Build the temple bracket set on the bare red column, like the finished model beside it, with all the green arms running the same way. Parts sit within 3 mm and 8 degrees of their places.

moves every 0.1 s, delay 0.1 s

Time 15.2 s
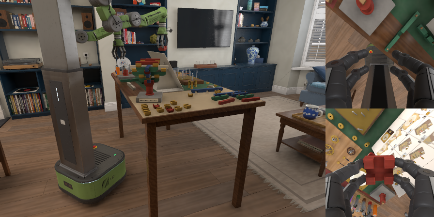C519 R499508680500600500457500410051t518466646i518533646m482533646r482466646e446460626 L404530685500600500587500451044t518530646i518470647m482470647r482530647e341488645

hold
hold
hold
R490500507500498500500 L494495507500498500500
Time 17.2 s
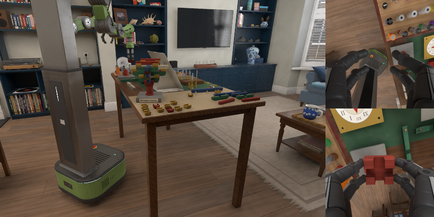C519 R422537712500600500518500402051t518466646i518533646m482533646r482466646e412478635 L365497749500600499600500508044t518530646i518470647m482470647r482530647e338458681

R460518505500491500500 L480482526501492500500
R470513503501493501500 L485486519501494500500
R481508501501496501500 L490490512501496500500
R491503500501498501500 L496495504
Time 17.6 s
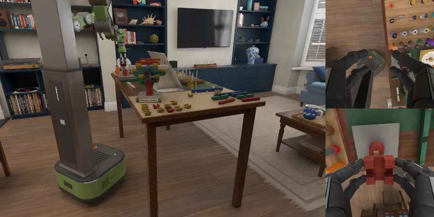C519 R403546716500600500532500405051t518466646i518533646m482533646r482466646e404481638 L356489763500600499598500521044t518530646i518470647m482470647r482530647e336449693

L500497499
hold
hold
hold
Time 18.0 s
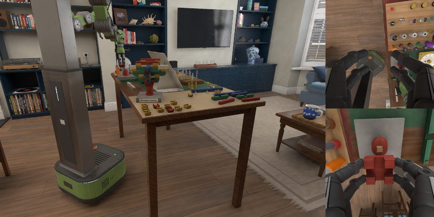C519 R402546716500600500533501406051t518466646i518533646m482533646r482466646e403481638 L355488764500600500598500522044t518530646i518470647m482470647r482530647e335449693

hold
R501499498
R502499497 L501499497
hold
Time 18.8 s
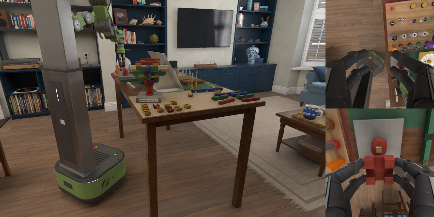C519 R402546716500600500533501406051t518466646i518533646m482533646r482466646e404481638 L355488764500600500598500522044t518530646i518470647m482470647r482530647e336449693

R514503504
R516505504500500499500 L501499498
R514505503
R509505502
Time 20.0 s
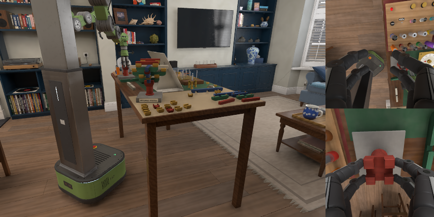C519 R410553719500600500533500406052t518465646i518533646m482533646r482466646e407481642 L355488764500600500598500522044t518530646i518470647m482470647r482530647e336449693

hold
Rt500505499i500493499m500493499r500508499
Rt500499500i500499500m500499500r500501500
Ri500501500m500501500r500499500
Rt500498500i500502500m500502500r500499500
Rt500498500i500502500m500502500r500498500
Rt500497500i500503500m500503500r500498500
Rt500494500i500507500m500507500r500493500
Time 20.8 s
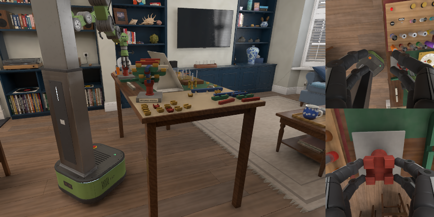C519 R410553719500600500533500406057t518463646i518535646m482535646r482463646e407481642 L355488764500600500598500522044t518530646i518470647m482470647r482530647e336449693

Rt500495500i500507500r500494500
hold
hold
hold
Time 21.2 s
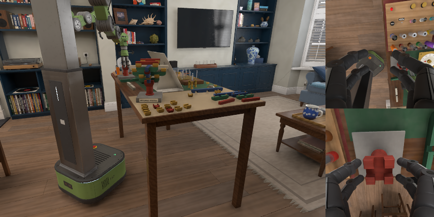C519 R410553719500600500533500406069t518457646i518542646m482542646r482457646e407481642 L355488764500600500598500522044t518530646i518470647m482470647r482530647e336449693

Rm500501500
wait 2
R502491497501501500500
R504482495502503501500
R509477489502508501500
R516477481502515501500t500503500i500497500m500497500r500503500
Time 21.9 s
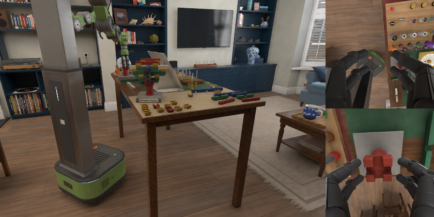C519 R411548718500600502529502404069t518457646i518542646m482542646r482457646e407482638 L355488764500600500598500522044t518530646i518470647m482470647r482530647e336449693

R524482472502522501500t500509500i500491500m500491500r500509500
R530489466502528500500t500512500i500488500m500488500r500512500
R532499462502531500500t500512500i500488500m500488500r500512500
R533508461502532500500t500511500i500488500m500488500r500512500
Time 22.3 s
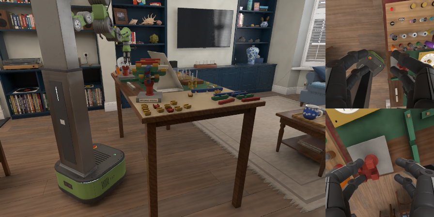C519 R421542706500600506495506400051t518467646i518534646m482534646r482466647e411488623 L355488764500600500598500522044t518530646i518470647m482470647r482530647e336449693

R533517461501532500500t500501500i500499500m500499500r500502500
R532524462501532499500t500504500i500493499m500493499r500507499
R531529463501532499500t500502500i500498500m500498500r500502500
R531530463501532499500t500504500i500495500m500496500r500505500
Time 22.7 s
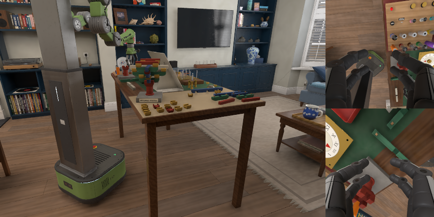C519 R434550689504600508449509414037t518473646i518526646m482526646r482473646e412496608 L355488764500600500598500522044t518530646i518470647m482470647r482530647e336449693

R530529464501531499500t500500501i500500501m500500501r500501500
R529528465500530499500t500504499i500494499m500494499r500506499
R525525469499526499500t500502500i500498500m500499500r500502500
R521521474500522499500t500503499i500496499m500496499r500503499
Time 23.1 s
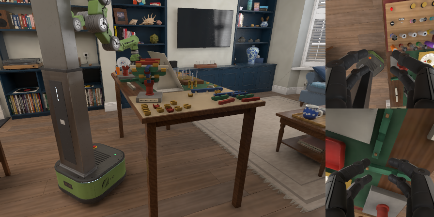C519 R447562673508600506417510446030t518477646i518522646m482523646r482478646e411502598 L355488764500600500598500522044t518530646i518470647m482470647r482530647e336449693

R515516481500516499500t500506499i500492498m500492498r500508498
R510510487500511500500t500501500i500498500m500498500r500502500
R505504493t500504499i500494499m500494499r500506499
Rt500497501i500505502m500505502r500495502
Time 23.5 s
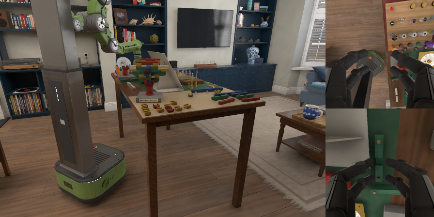C519 R453569666509600504407510465021t518481646i518517645m482518645r482482645e411504595 L356488764500600500598500522044t518530646i518470647m482470647r482530647e336449693

R500500499500500499500m500504501
Ri500505501
hold
R500500499i500501500
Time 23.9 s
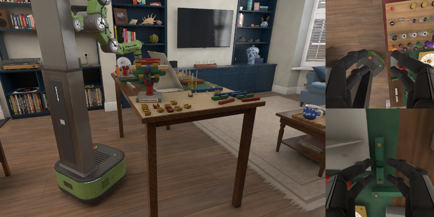C519 R453569666510599504407510465027t518478646i518521647m482521646r482479647e411504595 L356488764500600500598500522044t518530646i518470647m482470647r482530647e336449693

R501506499
R502512499
R502513500499501500500
R501512500
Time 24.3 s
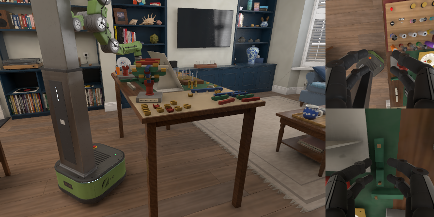C519 R453572666510599504407510465028t518478646i518522647m482522646r482478647e411505596 L355488764500600500598500522044t518530646i518470647m482470647r482530647e336449693

R500509499
R500507498
hold
hold
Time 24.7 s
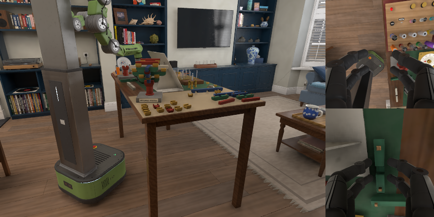C519 R454576666509600503406510466028t518478646i518522647m482522646r482478647e411505596 L356488764500600500598500522044t518530646i518470647m482470647r482530647e336449693

hold
Rt500505500i500495500m500496500r500505500
hold
Rt500505500i500495500m500496500r500506500
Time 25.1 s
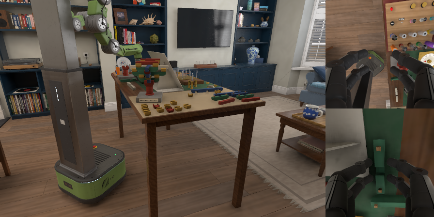C519 R454576666510600503407510466024t518480647i518520647m482520646r482480647e411505596 L356488764500600500598500522044t518530646i518470647m482470647r482530647e336449693

Rt500505500i500495500m500496500r500506500
Ri500496500m500496500
Rt500501500i500497499m500498500r500503499
Rt500505497i500491496m500493497r500508496
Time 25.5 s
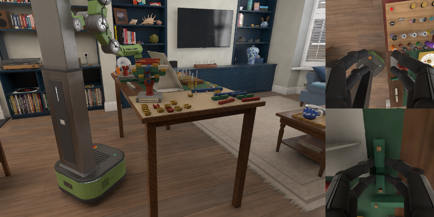C519 R454576666510600503407510466016t518485647i518516647m482517647r482485647e411505596 L356488764500600500598500522044t518530646i518470647m482470647r482530647e336449693

Rt500508496i500486494m500487495r500513494
Rt500510496i500486494m500486494r500513494
hold
hold
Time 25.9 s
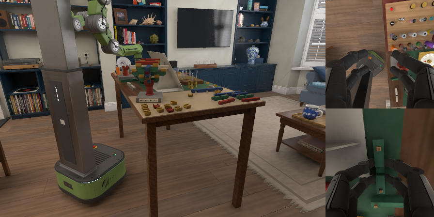C519 R454576666509600503407510466013t518486646i518515646m482516646r482486646e411505596 L356488764500600500598500522044t518530646i518470647m482470647r482530647e336449693

R498491501500498501500
R496482503500496501500
R489474510500489500500
R481469517500481500500
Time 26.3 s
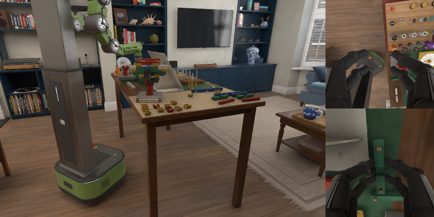C519 R451570668509600504410509458013t518486646i518515646m482515646r482486646e411504597 L356488764500600500598500522044t518530646i518470647m482470647r482530647e336449693

R474466524499475500500
R470467529499471500500
R468468531499469501500
R468469531499468501500
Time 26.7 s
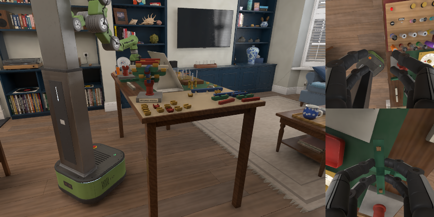C519 R439556681507600505434509425013t518486646i518515646m482515646r482486646e411499604 L355488764500600500598500522044t518530646i518470647m482470647r482530647e336449693

R468470531500468501500
R468472531500468500500
R468474532500468500500
R468477533500469500500
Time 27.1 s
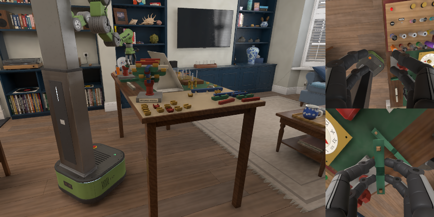C519 R426544696504600507477508403013t518486646i518515646m482515646r482486646e410492616 L355488764500600500598500522044t518530646i518470647m482470647r482530647e336449693

R470483534500471500500
R472492534500474501500
R476499532501478501500
R481503529501481501500
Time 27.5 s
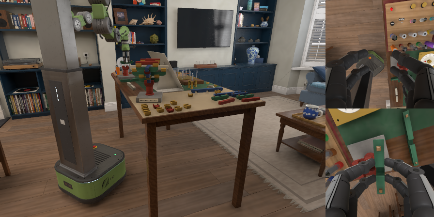C519 R414540711501600507516507402013t518486646i518515646m482515646r482486646e408485630 L355488764500600500598500522044t518530646i518470647m482470647r482530647e336449693

R486505521501486500500
R491504513501491500500
R496503505
R499500501
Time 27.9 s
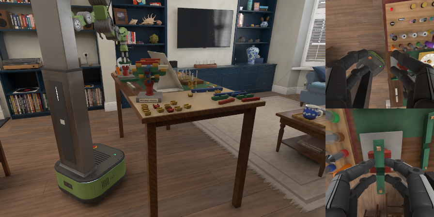C519 R410542719500600507531507405013t518486646i518515646m482515646r482486646e407482637 L355488764500600500598500522044t518530646i518470647m482470647r482530647e336449693

hold
hold
R501504498501500500500
R502508499
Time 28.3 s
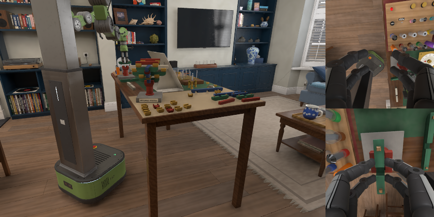C519 R410542719500600508531508405013t518486646i518515646m482515646r482486646e407483636 L355488764500600500598500522044t518530646i518470647m482470647r482530647e336449693

R502509499
R501507498
R500506498
R500506498
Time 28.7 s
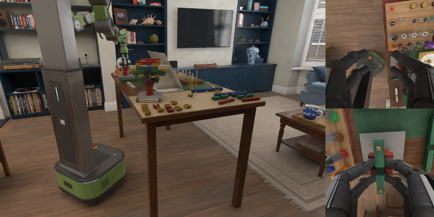C519 R410546719500600508531508405013t518486646i518515646m482515646r482486646e407484636 L355488764500600500598500522044t518530646i518470647m482470647r482530647e336449693

R500505498
R500505498
hold
Ri500486494r500511496
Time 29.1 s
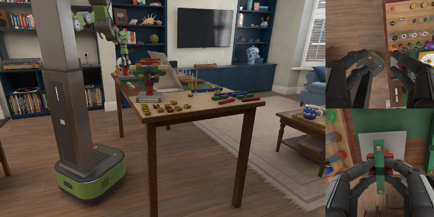C519 R410548719500600508531508405013t518486646i518515646m482515646r482486646e407485636 L355488764500600500598500522044t518530646i518470647m482470647r482530647e336449693

hold
hold
Rt500504498i500493497m500493497r500506498
Rt500501500i500500501m500500501r500501500
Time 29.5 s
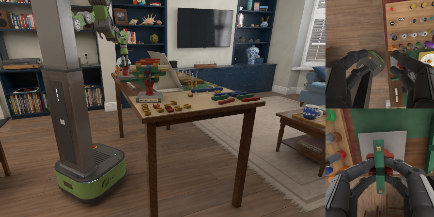C519 R410548719500600508531508405013t518485646i518515646m482515646r482486646e407485636 L355488764500600500598500522044t518530646i518470647m482470647r482530647e336449693

Rt500499500i500501500m500501500r500499500
Rt500499500i500502500m500502500r500499500
Rt500498499r500499499
hold
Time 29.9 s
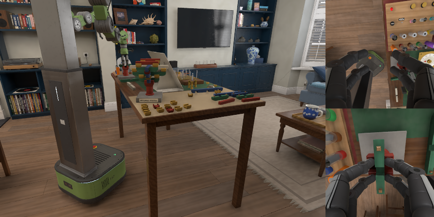C519 R410548719500600508531508405018t518483646i518517646m482517646r482484646e407485636 L355488764500600500598500522044t518530646i518470647m482470647r482530647e336449693

Rt500499500m500501500
Rm500502500
R501498498t500495500i500506500m500507500r500494500
R501494498t500495500m500509501r500493501
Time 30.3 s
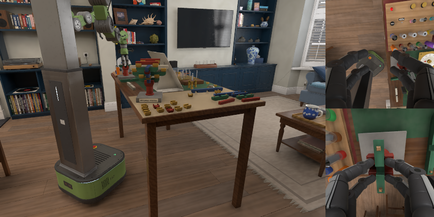C519 R410548719500600508531508405020t518482646i518518646m482519646r482483645e407485636 L355488764500600500598500522044t518530646i518470647m482470647r482530647e336449693

R501493498m500506501
Rt500498501m500502501
Rm500499500
R500499499
Rm500499500
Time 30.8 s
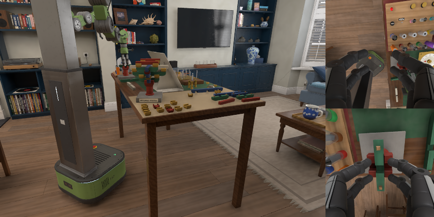C519 R410547719500600508531508405030t518477647i518523646m482524646r482477646e407484636 L355488764500600500598500522044t518530646i518470647m482470647r482530647e336449693

R500494498499499500500
R500484497498499500500
R501471492497496499500t500502500i500498500m500498500r500502500
R501459484496492499500t500506498i500493498m500493498r500508498
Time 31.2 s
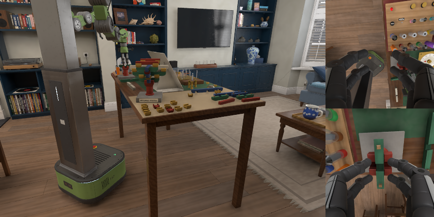C519 R410542718500600506532506406030t518477647i518523646m482523646r482477646e407481637 L355488764500600500598500522044t518530646i518470647m482470647r482530647e336449693

R500452476496488499500t500502500i500498500m500498500r500502500
R500448470496484499500t500499500i500501500r500499500
R500450468496483500500i500503501m500503501
R500456471497484500500
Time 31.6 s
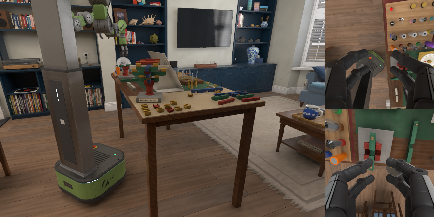C519 R409521708500600502550501414025t518479646i518521646m482521646r482480646e406473630 L355488764500600499598500522044t518530646i518470647m482470647r482530647e336449693

R501466476498487500500m500501500
R501476482499491500500
R501486489499494500500
R501494494
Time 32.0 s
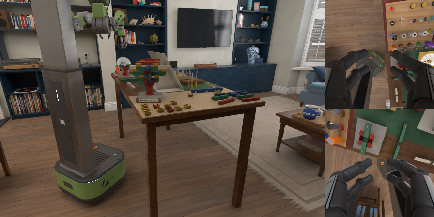C519 R409508699500600501564500423028t518478646i518522646m482522646r482478646e406467624 L355488764500600500598500522044t518530646i518470647m482470647r482530647e336449693

hold
hold
hold
B499499499
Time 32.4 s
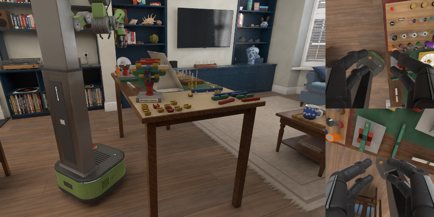C519 R409508699500600500565500424028t518478646i518522646m482522646r482478646e406466624 L355488764500600500598500522044t518530646i518470647m482470647r482530647e336449693

B497495497
R500499498 B494489493
B491482489
B488476485
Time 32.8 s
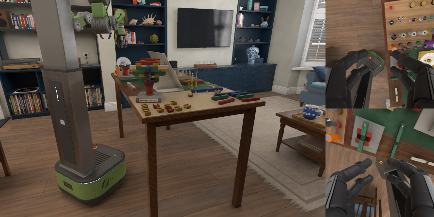C519 R412508696500600499564499423028t518478646i518522646m482522646r482478646e409466619 L359488762501600499598500520044t518530646i518470647m482470647r482530647e340449689

L503497494501499501500 B485471481
B482466477
B479461474
L499499498 B476457472
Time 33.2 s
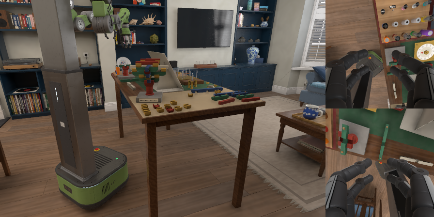C519 R427508678500600500559500419028t518478646i518522646m482522646r482478646e420466601 L378488747500600500599500515044t518530646i518470647m482470647r482530647e356450675

B474453469
B472449466
B470445463
B468442461
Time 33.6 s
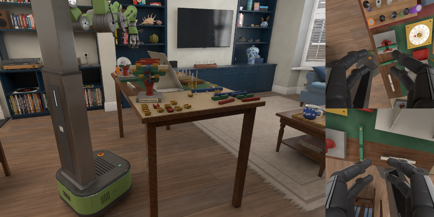C519 R447508651500600499551499414028t518478646i518522646m482522646r482478646e433466573 L405488724500600500600500505044t518530646i518470647m482470647r482530647e377450653

B467440460
B466438459
B465437458
B464436458
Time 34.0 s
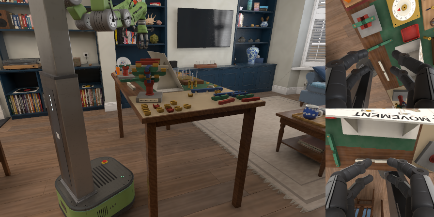C519 R469508612500600500540500408028t518478646i518522646m482522646r482478646e446466537 L437488689500600500600500493044t518530646i518470647m482470647r482530647e400450623

B464436458
B465436457
B466438458
B466439459
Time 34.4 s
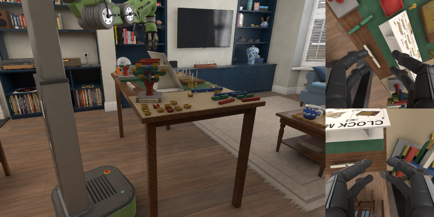C519 R487508569500600500528500404028t518478646i518522646m482522646r482478646e454466498 L464488650500600500598500480044t518530646i518470647m482470647r482530647e419450589

B467440460
B468443462
B470446464
B472450467
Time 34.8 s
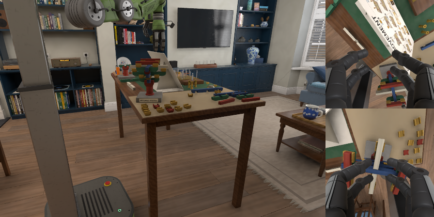C519 R498508528500600500517500401028t518478646i518522646m482522646r482478646e457466462 L486488611500600500595501469044t518530646i518470647m482470647r482530647e433450557

B475453469
B477457472
B480462475
L499500501 B483467478
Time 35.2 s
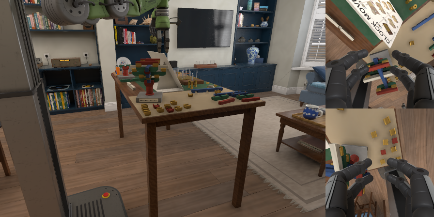C519 R503508495500600500508500400028t518478646i518522646m482522646r482478646e457466435 L498488579500600500592500460044t518530646i518470647m482470647r482530647e441450532

B486473482
B488478486
B491484489
B495490493
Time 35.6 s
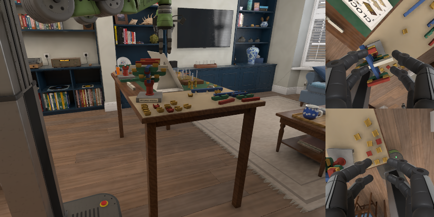C519 R505508477500600500503500400028t518478646i518522646m482522646r482478646e455466421 L505488561500600501590501456044t518530646i518470647m482470647r482530647e445450518

hold
hold
hold
hold
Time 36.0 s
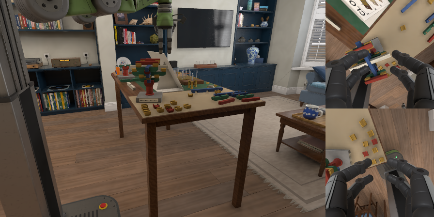C519 R505508474500600500502500400028t518478646i518522646m482522646r482478646e455466419 L505488558500600501589500455044t518530646i518470647m482470647r482530647e445450517

hold
hold
hold
hold
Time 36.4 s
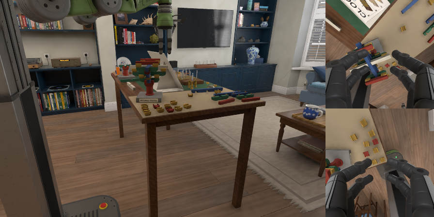C519 R505508475500600500502500400028t518478646i518522646m482522646r482478646e455466419 L505488559500600500589500455044t518530646i518470647m482470647r482530647e445450517

hold
hold
B500499501
B501496506
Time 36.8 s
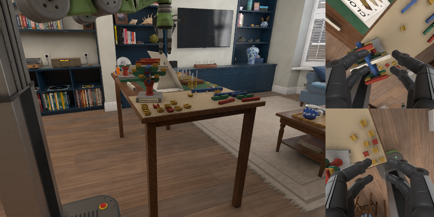C519 R505508475500600500502500400028t518478646i518522646m482522646r482478646e455466419 L505488559500600500589500455044t518530646i518470647m482470647r482530647e445450517

B503491513
B505486520
B506480526
B507475533
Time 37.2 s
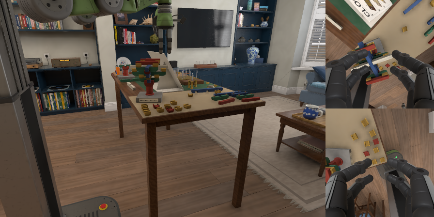C519 R506508476500600500506500400028t518478646i518522646m482522646r482478646e459466418 L502488561500600500591500459044t518530646i518470647m482470647r482530647e444450515

B509471540
B511467547
B512463552
B513459557
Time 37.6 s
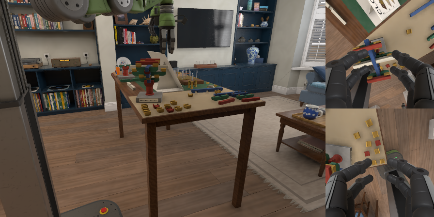C519 R508508479500600500519500402028t518478646i518522646m482522646r482478646e470466416 L493488562500600500596500471044t518530646i518470647m482470647r482530647e441450510

B515455563
B517452567
B518450571
B519447575
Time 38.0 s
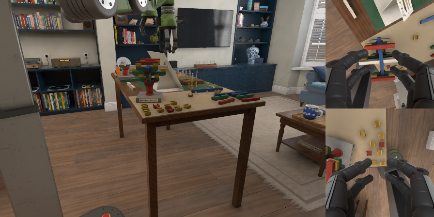C519 R509508485500600500537500407028t518478646i518522646m482522646r482478646e485466416 L479488564500600500600500490044t518530646i518470647m482470647r482530647e438450502

B519445578
B520443581
B521442582
B522441584
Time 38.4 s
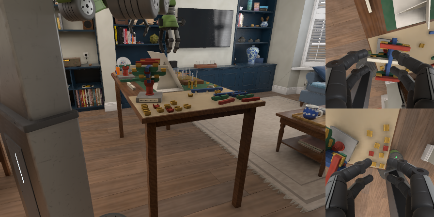C519 R509508493500600500558500419028t518478646i518522646m482522646r482478646e502466420 L462488562500600500599500514044t518530646i518470647m482470647r482530647e436450492

B522440585
B521440584
B521441584
B521442583
